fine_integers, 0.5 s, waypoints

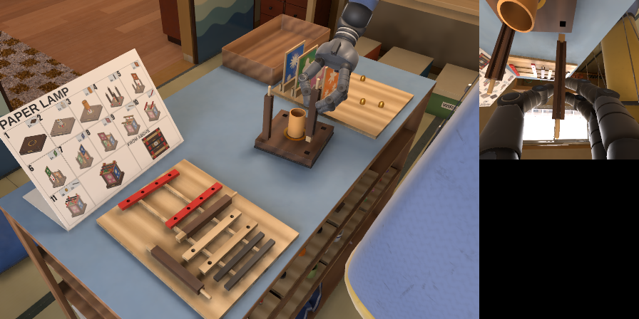R 617 -264 202, -30 76 -58, -93 -37 0, 13, tips 0 -18 176, 15 18 177, -15 17 178. Base. Camera 29 404 797, 60 -43 -68, -58 -81 0
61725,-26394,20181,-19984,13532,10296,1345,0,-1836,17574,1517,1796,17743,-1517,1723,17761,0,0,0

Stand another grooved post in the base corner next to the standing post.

64894,-27788,26685,-17654,16919,8226,0,0,1020,16126,1517,-409,16779,-1517,-679,16726,0,-7,-2
